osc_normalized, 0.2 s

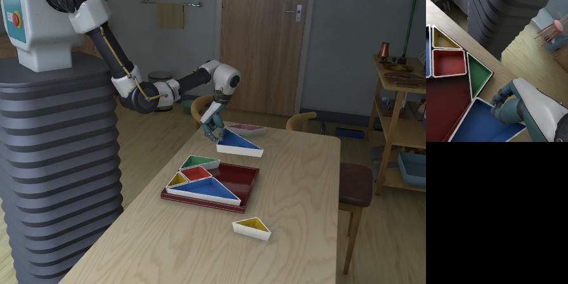R 433 -288 841, 22 -34 -92, -50 77 -40, 0, tips 14 39 125, 23 52 126, 7 53 125, -10 41 57, -21 40 52. Base. Camera -487 -1224 1413, 63 66 -41, 73 -68 3

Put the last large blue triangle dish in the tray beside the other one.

[-0.136, -0.237, -0.003, -0.002, 0.001, -0.396, 0.99, 0.000, 0.000, 0.000, 0.000, 0.000, 0.000, 0.000, 0.000, 0.000, 0.000, 0.000, 0.000, 0.000, 0.000, 0.000, 0.000, 0.000, 0.000]
